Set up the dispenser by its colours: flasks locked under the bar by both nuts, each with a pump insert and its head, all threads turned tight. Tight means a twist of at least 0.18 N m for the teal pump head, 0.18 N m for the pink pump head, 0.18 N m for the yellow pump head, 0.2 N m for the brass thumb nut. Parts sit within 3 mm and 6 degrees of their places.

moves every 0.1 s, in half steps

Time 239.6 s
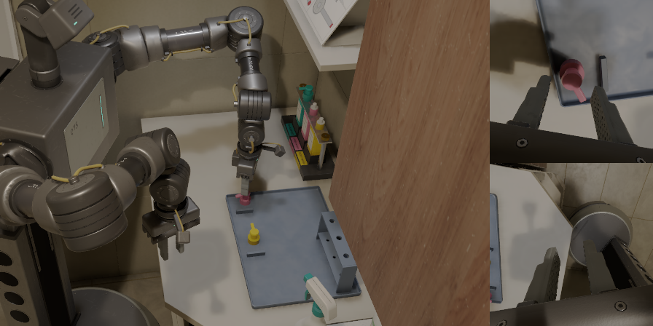C542 R484767468500600500417500444028e458679415 L528818573500600500481500402046e521720627

L500526500500478500500e501536505
L500532500500482500500e501546505
L501532503500490500500
L500526500
L498520499
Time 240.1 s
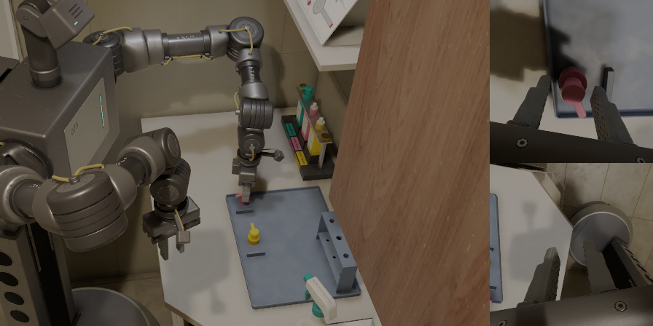C542 R484767468500600500417500444028e458679415 L528826574500600500493500400046e521729627

L498512499
hold
hold
L500498500500500500460
L500498500500500500460
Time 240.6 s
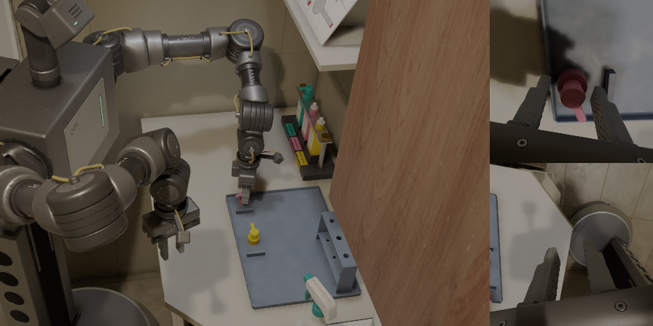C542 R484768468500600500417500444028e458679415 L528827573500600500493500400043e521730627

L500500500500500500460
L500500500500500500464
hold
hold
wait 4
L508496498500508500500
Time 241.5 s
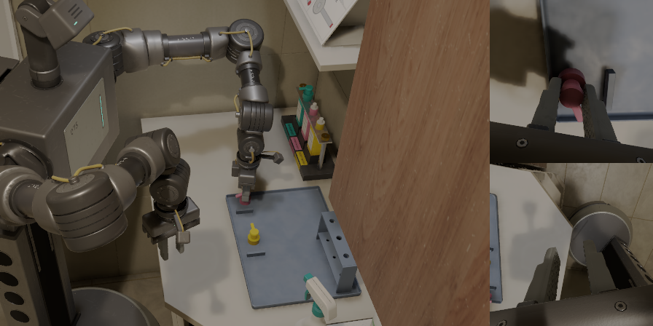C542 R484768468500600500417500444028e458679415 L528827573500600500493500400024e521730627

L518490494500516500500
L531490491500530500500
L542496488500540500500
L548502487500544500500
L546504486500542500500
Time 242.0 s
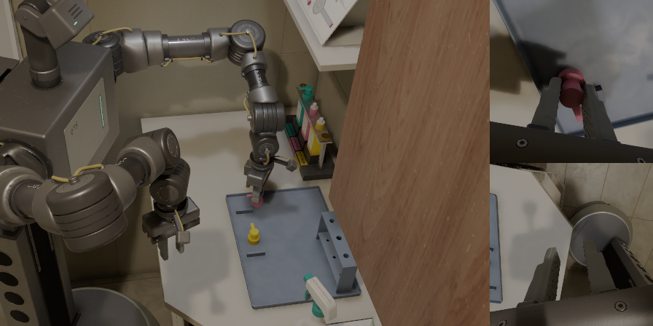C542 R484767468500600500417500444028e458679415 L537826571500600500465500406024e522728623

L533506492500530500500
L516506496501516498500
L505504499
L500502500500502500500
hold
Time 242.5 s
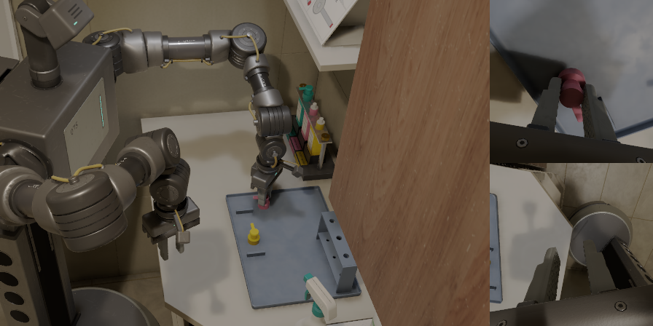C542 R484767468500600500417500444028e458679415 L542827570500600500451500413024e523729619

L500500500
L500500500500500500530
hold
hold
hold
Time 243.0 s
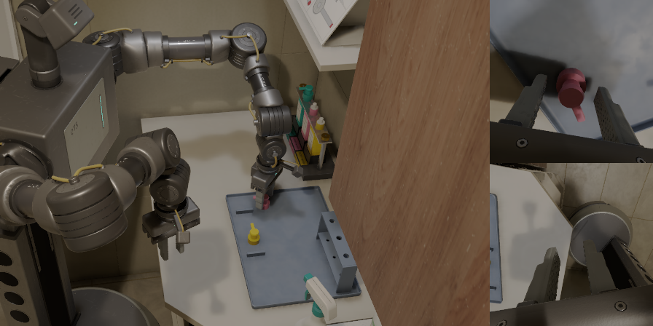C542 R484768468500600500417500444028e458679415 L542827570500600500451500413054e523729620

hold
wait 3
L500504500500484500500e504500498
L500510500500468500500
L500512500500466500500
L500512500500474500500
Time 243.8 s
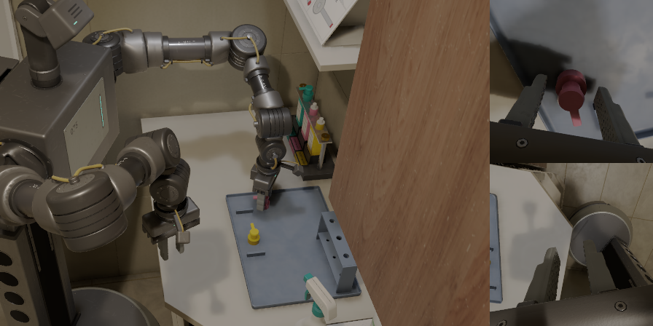C542 R484768468500600500417500444028e458679415 L542829570500600500467500406054e523730619

L502514501500484500500
L500516500
L500510500
L500504500
hold
